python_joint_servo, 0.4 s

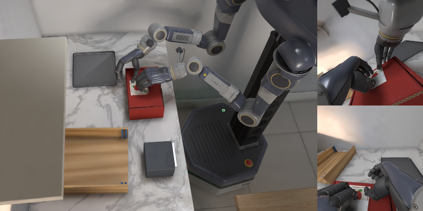R joints 0 9 2 101 23 -61 30, 541 -121 97, 23 64 -74, 94 -34 0, 34, tips 15 25 123, 21 75 125, 4 74 125, -12 75 122, -28 76 109. L joints -49 10 1 97 -44 -55 46, 486 -75 106, 49 -9 -87, -86 15 -50, 16, tips 15 -31 124, 21 -62 125, 4 -62 125, -13 -61 122, -28 -63 109. Torso joints 557. Base. Camera 758 767 1321, -21 -50 -84, -95 30 6
right.servo_j([0.007, 0.163, 0.042, 1.758, 0.395, -1.064, 0.515])
right.gripper.move(0.034)
right.move_thumb(0.015, 0.025, 0.123)
right.move_index(0.021, 0.075, 0.125)
right.move_middle(0.004, 0.074, 0.125)
right.move_ring(-0.012, 0.075, 0.122)
right.move_little(-0.028, 0.076, 0.109)
left.servo_j([-0.862, 0.183, 0.026, 1.697, -0.760, -0.963, 0.797])
left.gripper.move(0.016)
left.move_thumb(0.015, -0.031, 0.124)
left.move_index(0.021, -0.062, 0.125)
left.move_middle(0.004, -0.062, 0.125)
left.move_ring(-0.013, -0.061, 0.122)
left.move_little(-0.028, -0.063, 0.109)
torso.move(0.557)
base.move(0.000, 0.000, 0.000)

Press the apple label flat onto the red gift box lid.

right.servo_j([0.008, 0.161, 0.042, 1.754, 0.394, -1.061, 0.510])
right.gripper.move(0.042)
right.move_thumb(0.009, 0.017, 0.124)
right.move_middle(0.004, 0.075, 0.125)
right.move_little(-0.028, 0.077, 0.109)
left.servo_j([-0.856, 0.183, 0.029, 1.677, -0.768, -0.945, 0.805])
left.gripper.move(0.000)
left.move_thumb(0.016, -0.040, 0.121)
left.move_index(0.021, -0.057, 0.124)
left.move_middle(0.004, -0.060, 0.124)
left.move_ring(-0.013, -0.056, 0.122)
left.move_little(-0.028, -0.059, 0.109)
